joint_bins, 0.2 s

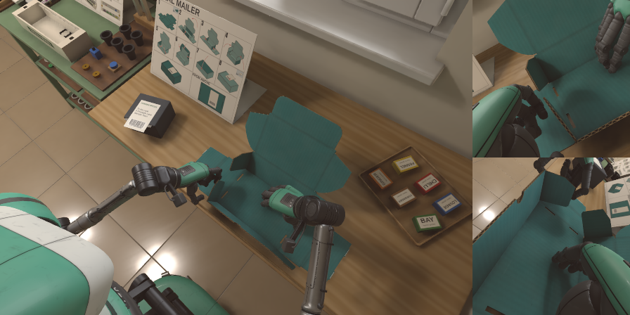R joints 44 24 -29 89 68 -87 -58, 520 -86 16, 4 2 -100, 2 100 2, 96, tips 15 -8 123, 21 106 124, 4 105 125, -13 107 122, -28 104 102. L joints 7 23 -17 133 15 -78 33, 445 113 31, 7 -25 -97, -100 3 -8, 29, tips 17 -16 107, 16 -77 108, 6 -44 75, -10 -40 66, -21 -39 60. Torso joints 204. Base. Camera 257 -258 870, 33 39 -86, 66 -75 -9

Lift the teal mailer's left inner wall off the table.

128 128 128 127 128 128 128 255 129 127 128 128 128 128 128 129 128 128 128 128 128 128 128 122 141 152 138 154 125 119 76 128 128 128 128 128 128 128 128 128 128 128 128 128 128 128 128 128 128 128
